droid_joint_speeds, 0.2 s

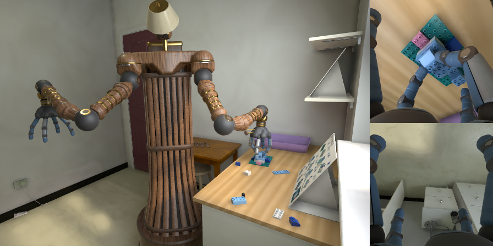R joints 17 64 75 123 -75 -115 -144, 230 -701 286, 0 0 -100, 98 17 0, 195, tips 0 -110 179, 109 0 179, 0 109 179, -109 0 179. L joints 0 58 110 130 -53 -97 -79, 198 603 78, 1 0 -100, -58 -81 0, 25, tips 0 22 178, 116 0 177, 0 -22 178, -119 0 176. Torso joints 369. Base. Camera 1487 -11 566, -98 8 -20, 9 100 -4

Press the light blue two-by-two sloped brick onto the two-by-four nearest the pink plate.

[0.00, 0.00, 0.00, 0.00, 0.00, 0.00, 0.00, 0.00, 0.000, 0.000, 0.000, 0.000, 0.000, 0.000, 0.000, 0.000, 0.000, 0.000, 0.000, 0.000, -0.02, -0.01, 0.02, -0.03, 0.00, 0.03, 0.03, 0.95, 0.000, 0.000, 0.000, 0.000, 0.000, 0.000, 0.000, 0.000, 0.000, 0.000, 0.000, 0.000, 0.000, 0.000, 0.000, 0.00]
